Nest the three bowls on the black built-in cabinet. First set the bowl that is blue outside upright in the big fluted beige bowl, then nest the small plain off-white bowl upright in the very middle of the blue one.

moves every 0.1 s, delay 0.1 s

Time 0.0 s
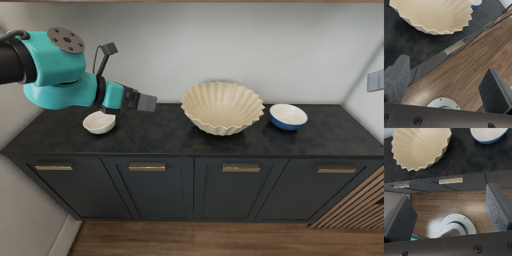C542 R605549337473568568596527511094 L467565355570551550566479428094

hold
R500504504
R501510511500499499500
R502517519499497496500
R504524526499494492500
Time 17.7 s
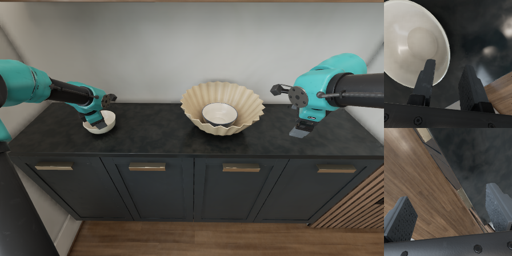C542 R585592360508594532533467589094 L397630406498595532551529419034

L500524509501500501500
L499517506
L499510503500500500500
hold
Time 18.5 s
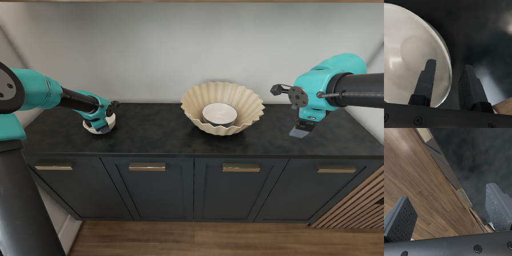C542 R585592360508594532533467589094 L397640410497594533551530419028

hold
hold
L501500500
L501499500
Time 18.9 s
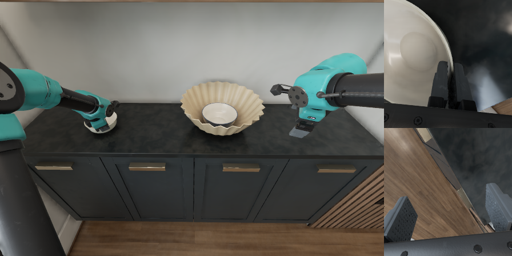C542 R585592360508594532533467589094 L397640410497594533551530420006

L501491500
L502481500
L510469501
L521461502501501500500
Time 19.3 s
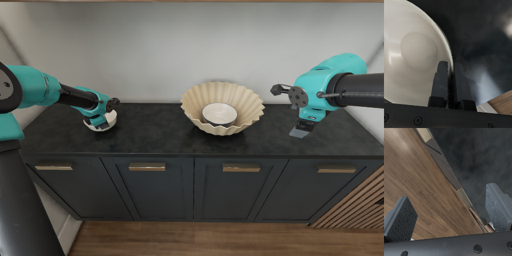C542 R585592360508594532533467589094 L398635410498595532551529419006

L534465502501503501500
L543472501501504501500
R501500500 L547476501500505500500
L546476501500505500500
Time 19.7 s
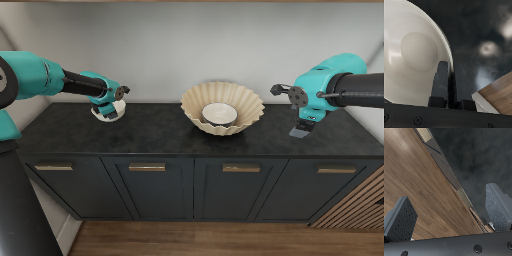C542 R585592360508594532533467589094 L414620410499595533548529417006

L547476502500505500500
L548476502500506500500
L547477502500506500500
L546476502501506500500
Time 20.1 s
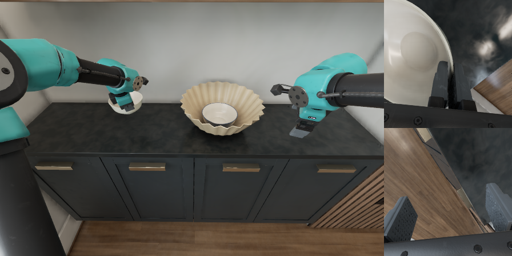C542 R585592360509594532533467589094 L435610410502595531540528413006

L546477501501506500500
L547477501501505500500
L547479502500505500500
L548481502500506500500
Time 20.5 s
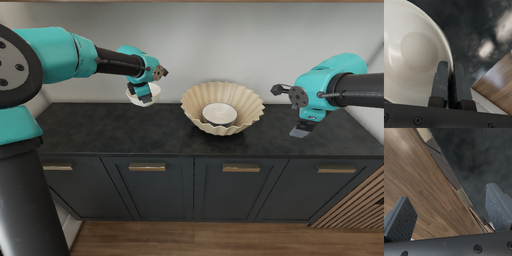C542 R585592360509594532533467589094 L456600411504595531533528410006

L550485502501506500500
L550489502501506500500
L551492503501506500500
L551496503501505500500
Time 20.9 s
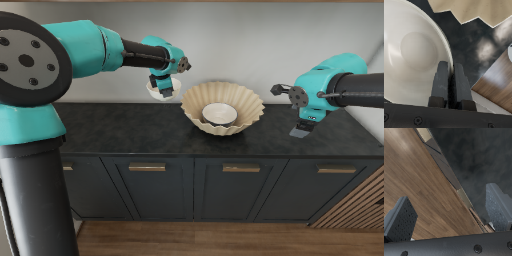C542 R585592360509594532533467589094 L478595411507595530525528407006

L552498502501505499500
L551499502501505499500
L551499502501506500500
L552500502501506500500
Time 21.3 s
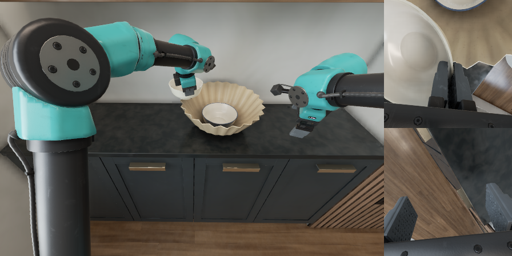C542 R585592360509594532533467589094 L501594412510595530518528406006

L552501503501506500500
L549505503501505500500
L547515502501505500500
L542525502501505499500
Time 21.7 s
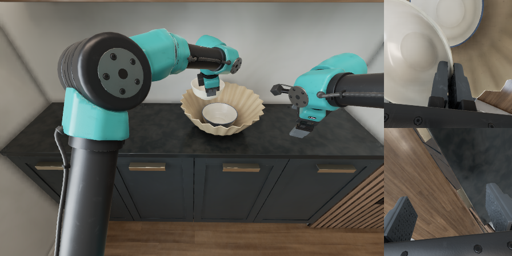C542 R585592360509594532533467589094 L523596413512595529509528404006

L532535502501504499500
L522539501501503500500
L513534500
L507523500
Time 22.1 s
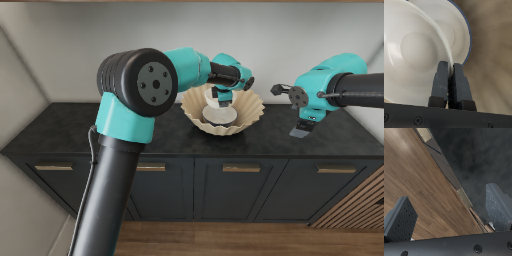C542 R585592360508594532533467589094 L536612413514595528504528404006

L502511500
hold
hold
L500499500501500500500
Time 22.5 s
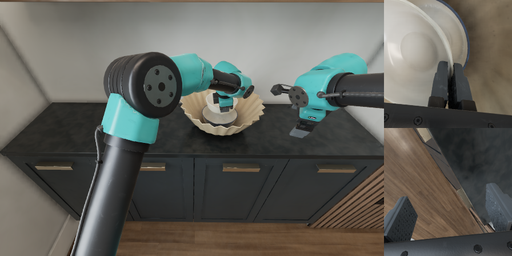C542 R585592360508594532533467589094 L537616413514595529504528404006

hold
L500500500
L500505502499500500500
L499512504496500499500
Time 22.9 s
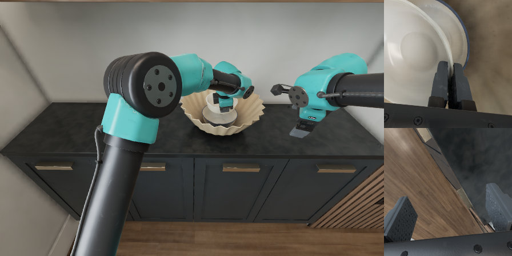C542 R585592360508594532533467589094 L537617413514595529504528404006

L499520504491500499500
L499525504489500499500
L500525503
L500520501499500500500
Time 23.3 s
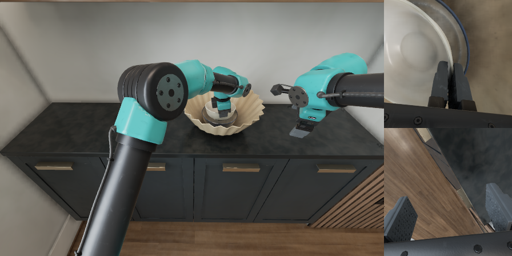C542 R585592360508594532533467589094 L537626415516598515504515401006

L500515500
L499511500
L500505500
hold
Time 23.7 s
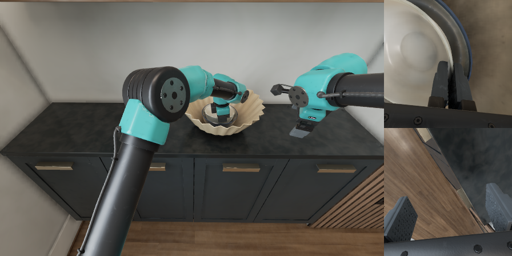C542 R585592360508594532533467589094 L537633415516598515504515401006

L500499500500500500500
hold
L500500500500500500515
hold
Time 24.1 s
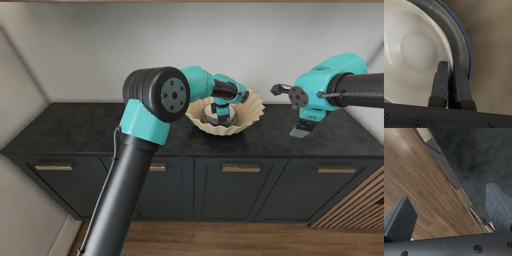C542 R585592360508594532533467589094 L537633415516598515504515401008

hold
hold
L499500500
L499496499
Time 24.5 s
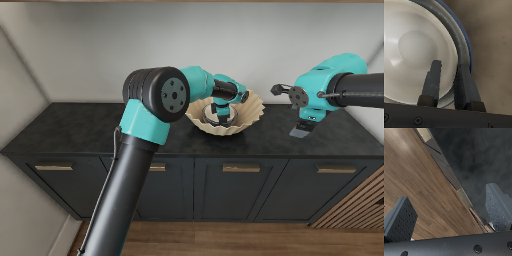C542 R585592360508594532533467589094 L537633415516598515504515401021

L498490498
L498483498
L497479497
L496469496
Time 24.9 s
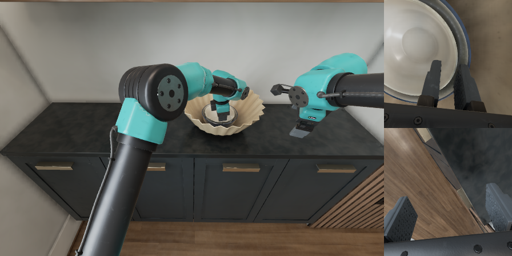C542 R585592360508594532533467589094 L536627414516598515504515401021

L494459495500500500540
L489455494500499500540
L481457492501497501540
L470464489503496501540
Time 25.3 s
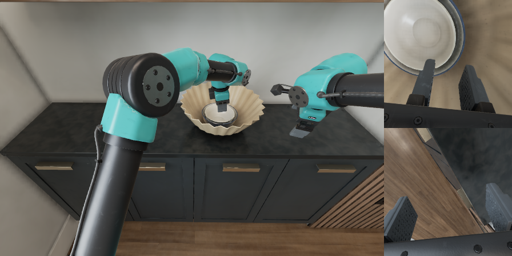C542 R585592360508594532533467589094 L532610412515598516505515401040

L462474486504495501540
L456482486504494501540
L454487485504495501532
L452488484504495501500
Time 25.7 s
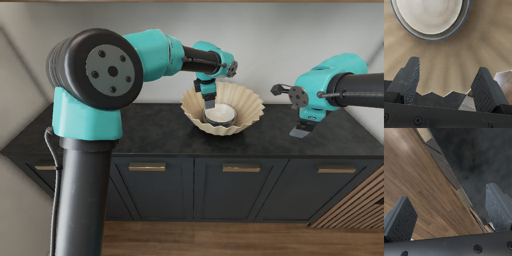C542 R585592360508594532533467589094 L514599406512597523513521403076

L453489484504494501500
L454489485504494501500
L461490487504496501500
L469492490
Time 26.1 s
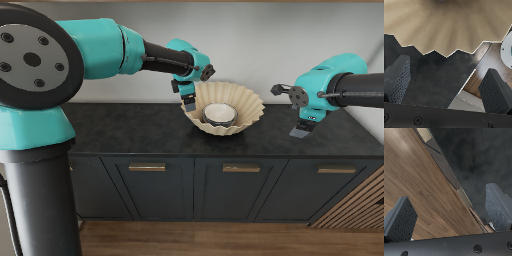C542 R585592360508594532533467589094 L494594399509595530520528406094

L481495493501499500500
L490498496
hold
hold
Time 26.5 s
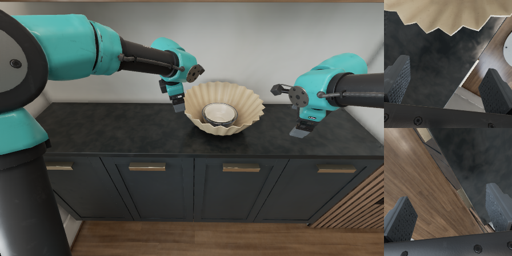C542 R585592360508594532533467589094 L487592397509594532522530407094

L500500500
hold
hold
hold
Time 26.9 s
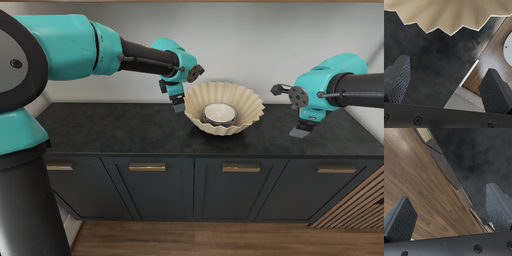C542 R585592360508594532533467589094 L487592397509594532522529407094

hold
hold
hold
hold
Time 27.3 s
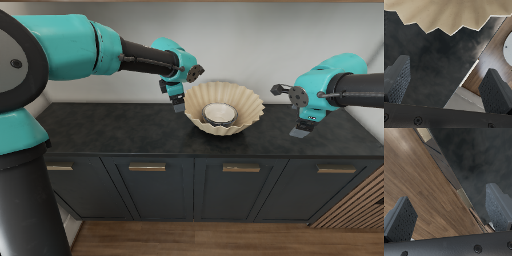C542 R585592360508594532533467589094 L487592397509594532522529407094

hold
hold
hold
hold
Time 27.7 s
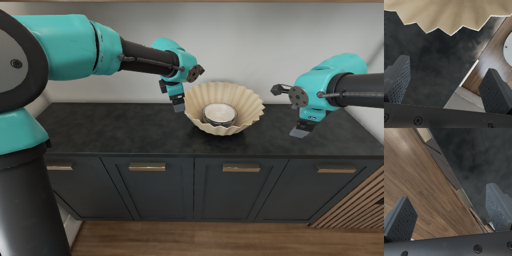C542 R585592360508594532533467589094 L487592397509594532522529407094

hold
hold
hold
hold
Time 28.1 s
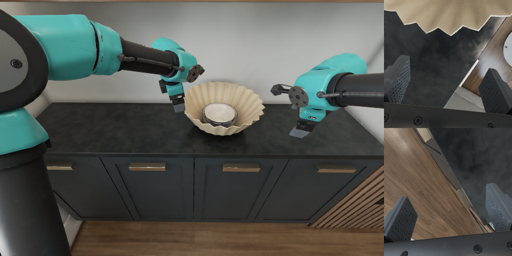C542 R585592360508594532533467589094 L487592397509594532522529407094

done
